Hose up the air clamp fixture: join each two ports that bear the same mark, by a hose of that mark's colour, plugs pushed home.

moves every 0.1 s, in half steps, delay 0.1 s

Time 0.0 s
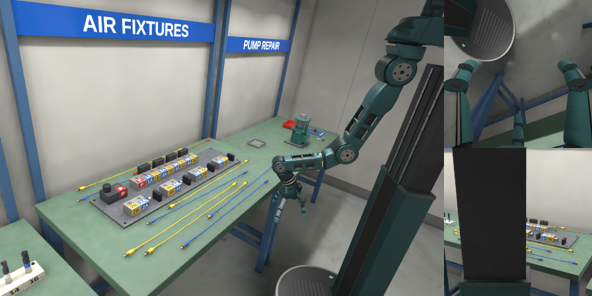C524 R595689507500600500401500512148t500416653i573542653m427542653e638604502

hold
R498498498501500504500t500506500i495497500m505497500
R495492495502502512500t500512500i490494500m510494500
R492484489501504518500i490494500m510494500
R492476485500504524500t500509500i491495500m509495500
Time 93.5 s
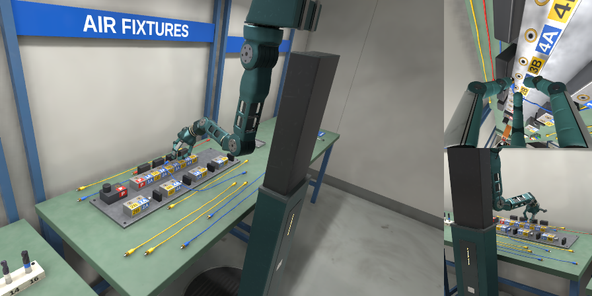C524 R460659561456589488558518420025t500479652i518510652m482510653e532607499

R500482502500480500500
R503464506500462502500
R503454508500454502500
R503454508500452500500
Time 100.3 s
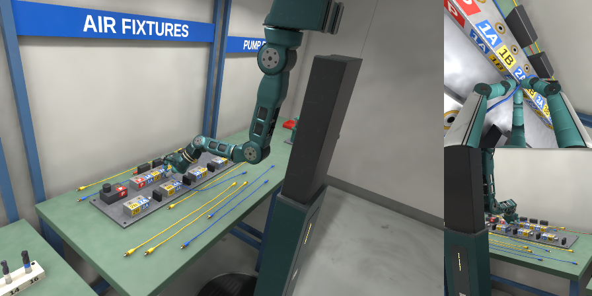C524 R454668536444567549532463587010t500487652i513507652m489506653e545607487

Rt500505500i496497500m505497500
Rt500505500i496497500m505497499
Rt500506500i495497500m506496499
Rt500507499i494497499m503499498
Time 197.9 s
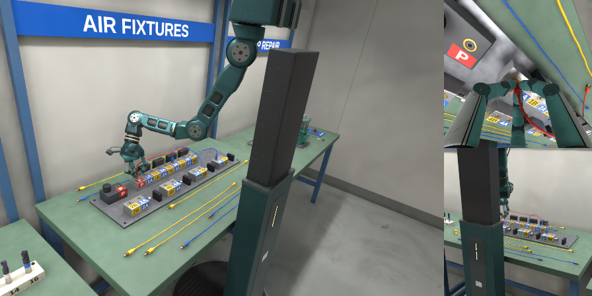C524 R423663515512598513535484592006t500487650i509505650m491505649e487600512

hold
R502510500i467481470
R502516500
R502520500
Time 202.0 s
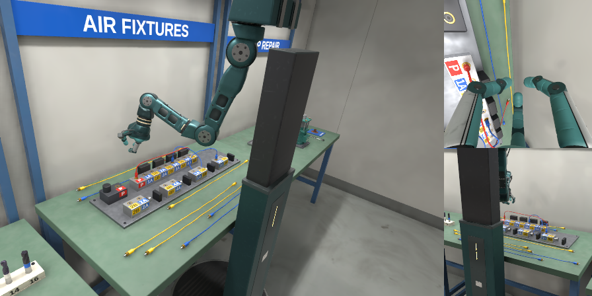C524 R414636530451578539473444578025t500479652i518511653m482510652e497604509

R510512565538424500500
R514510565538424494500
R516508564535426491500
R518506564534426487500
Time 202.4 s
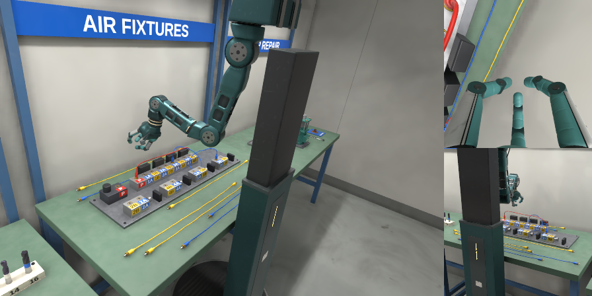C524 R415638543433569527440428536026t500479652i518511653m482510652e502605512

R519502564534424485500
R521500564532424481500
R523498563531424479500
R523498561531426477500
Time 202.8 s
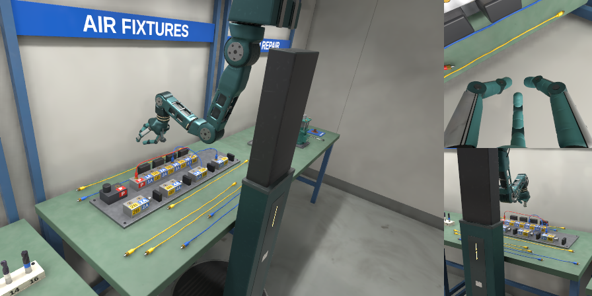C524 R420639557432573506427434483026t500479652i518511653m482510652e501604517

R525496561531426477500
R525496559531426477500
R527500557531426475500
R526504555530426473500
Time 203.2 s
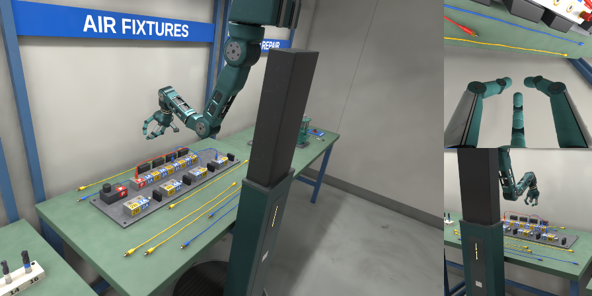C524 R425638569445583490441454434026t500479652i518511653m482510652e496602524

R526506555530426473500
R526514551530426473500
R525522545530428473500
R524534539530428473500
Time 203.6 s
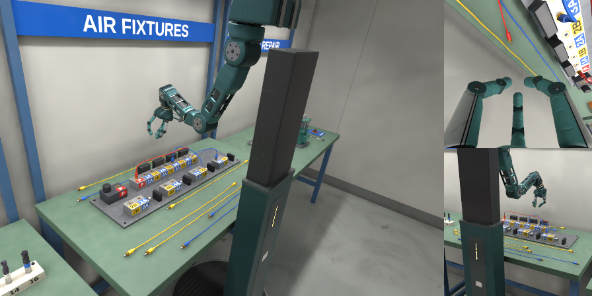C524 R431641580469594486479479404026t500479652i518511653m482510652e493599529

R525550531528428472500
R522580515525432474500
R520602501521442477500
R517602491514458484500
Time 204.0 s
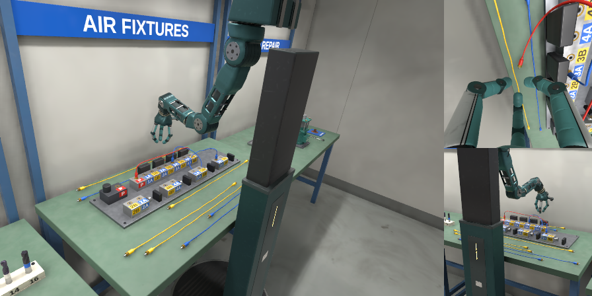C524 R436654586493600495526497404026t500479652i518511653m482510652e494600529

R512588486509472491500
R506562489503486495500
R503542495
R500522500
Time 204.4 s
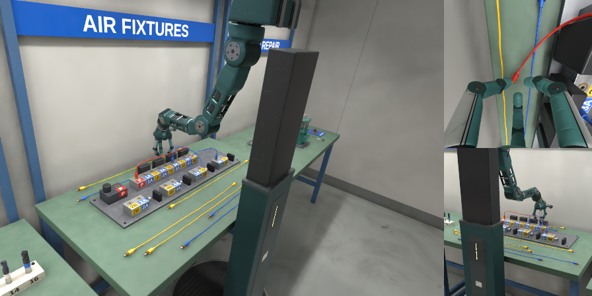C524 R439670584501600500543499410026t500479652i518511653m482510652e496601526

R500510500
hold
hold
hold
R498512500500498500500
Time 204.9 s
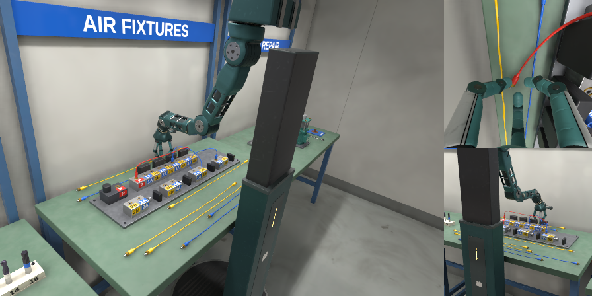C524 R439672584500600500543500410026t500479652i518511653m482510652e495601527

R496524501500496500500
R498530500
R498528500
R500522500
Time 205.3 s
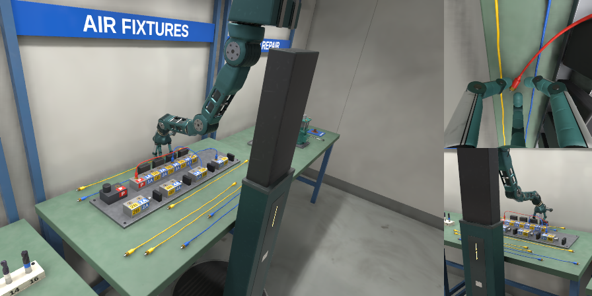C524 R438677584500600500544499410026t500479652i518511653m482510652e494600528

R500514500
hold
hold
Rt500502500i498499500m502499500
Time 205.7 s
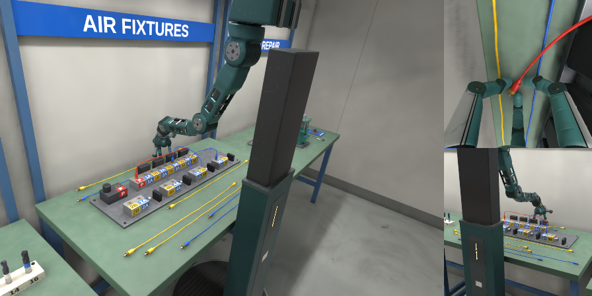C524 R438679584500600500544500410025t500479652i518510652m482510652e493600528

Rt500504500i496498500m504498500
Rt500504500
Rt500504500i496498500m504498500
Rt500499500i496498500m504498500
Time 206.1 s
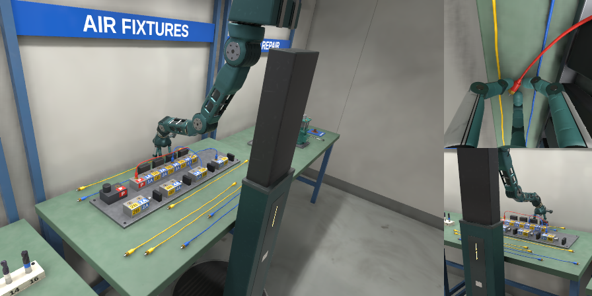C524 R438679584500600500544500410019t500482652i515509652m485509652e493600528

Rt500499500i496498500m504497500
Ri496497500m505497500
Ri495497500m505497500
Ri499499499m501499499
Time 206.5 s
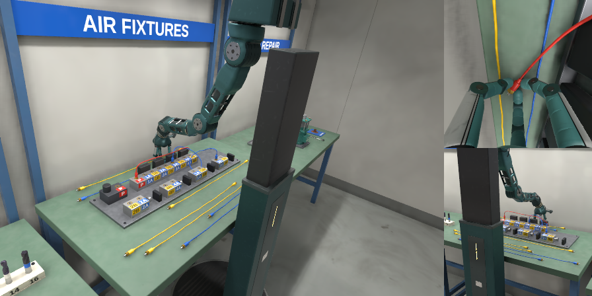C524 R438679584500600500544500410014t500481653i512507653m488507653e493600528

Rt500506498i495497497m505497497
Rt500510496i491494494m509495494
Rt500512494i488493492m512493492
R500502498i489493493m510494494
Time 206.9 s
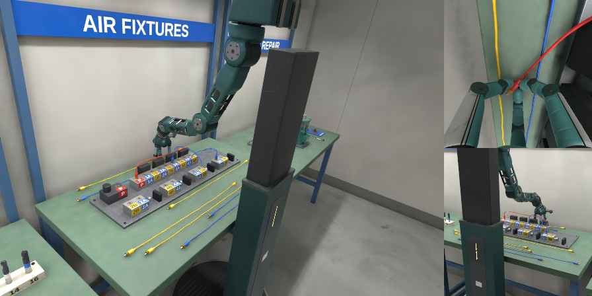C524 R438679584500600500544500410009t500482652i509505652m491505651e493600528

Rt500510496i490494494
Rt500508497i493496496m506497497
R500498500i492495496
R500492500t500510496i491495495m507496496
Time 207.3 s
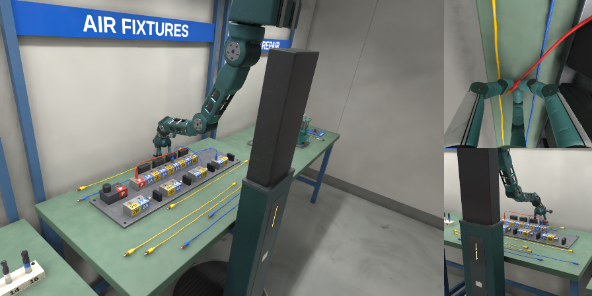C524 R438679584500600500544500410008t500482652i509505651m493504650e493600528

R500480500t500509497i492495496m506496497
R500470500i493496496
R500468500m505497497
R500472500t500509496i492495496m506497497
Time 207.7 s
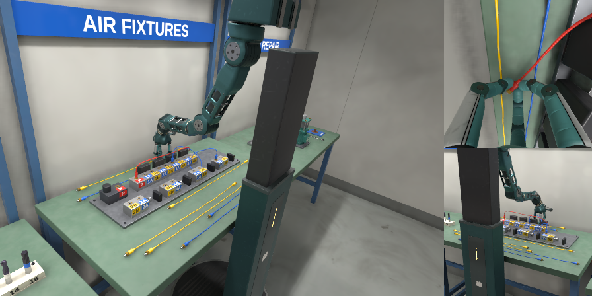C524 R438675584500600500544500410008t500482653i509505651m493504650e494600527

R500482500
hold
hold
hold
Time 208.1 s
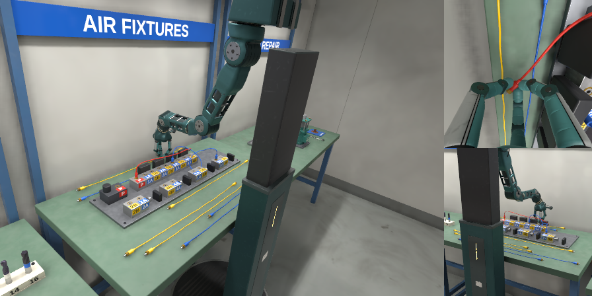C524 R438672584500600500544500410007t500482653i508505652m493504650e495601527

hold
R507474503
R515446506
R530416510
R546398509t500510496i491495495m507496497
